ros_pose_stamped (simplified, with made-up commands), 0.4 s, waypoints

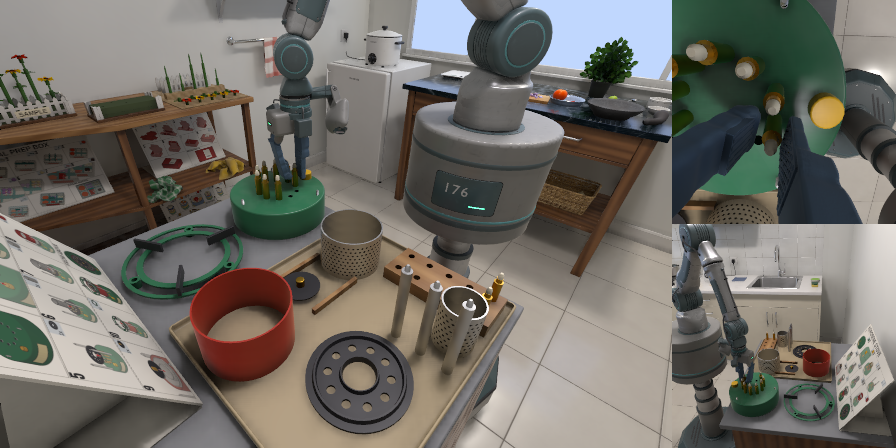R 293 -370 103, -1 0 -100, -85 53 0, 22. Base. Camera 917 19 454, -75 -35 -56, -43 90 2
pose: {position: {x: 0.2926, y: -0.3695, z: 0.1032}, orientation: {x: 0.483, y: -0.876, z: -0.001, w: 0.003}}
gripper: {position: 0.0216}
base: {forward: 0.0000, left: 0.0000, turn_left: 0.000}

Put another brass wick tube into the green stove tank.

pose: {position: {x: 0.2962, y: -0.3565, z: 0.1675}, orientation: {x: 0.483, y: -0.876, z: -0.002, w: 0.003}}
base: {forward: 0.0003, left: 0.0006, turn_left: 0.000}
